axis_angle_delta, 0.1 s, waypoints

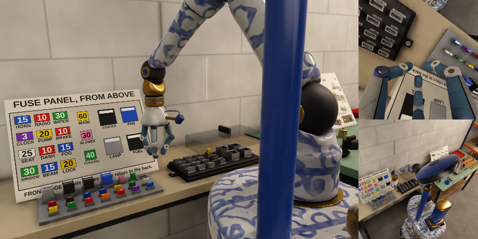R 430 234 84, -1 1 -100, -20 98 1, 26, tips 0 -21 146, 18 10 146, -18 11 146. Base. Camera -384 394 376, 94 -27 -22, -29 -96 -3

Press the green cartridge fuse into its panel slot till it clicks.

position: -1.9 6.3 -0.8; rotation: 0.99 0.15 -0.01 3.3; gripper: 2.6; thumb: 0.0 0.0 0.0; index: 0.0 0.0 0.0; middle: 0.0 -0.1 0.0
base: 0.0 0.0 0.0
